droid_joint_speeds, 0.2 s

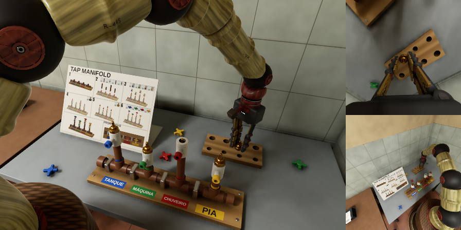R joints 57 43 25 63 0 49 -1, 430 -603 87, 0 0 -100, 82 57 0, 27. Torso joints 263. Base. Camera -177 -322 638, 82 -4 -57, -4 -100 2

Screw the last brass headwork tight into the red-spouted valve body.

[-0.02, -0.61, 0.14, 0.53, 0.00, -0.05, -0.92, 0.99, 0.000, 0.000, 0.000, 0.00]
